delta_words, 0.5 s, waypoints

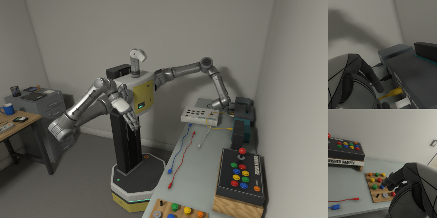R -175 571 934, 25 97 3, 55 -11 -82, 104, tips 9 -10 133, 25 112 135, 7 113 135, -11 113 131. L 534 834 1516, 45 88 18, -32 34 -88, 9, tips 17 -33 122, 18 -69 123, 7 -47 80, -11 -44 72. Base. Camera 904, -1 47 88, 100 1 0

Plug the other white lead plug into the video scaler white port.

R right 0t500500500 L left 91 up 4 near 107 tipnear 4 cw 31 tipleft 7 close 1t500500500i500500500m500500501r500500500 B500500500
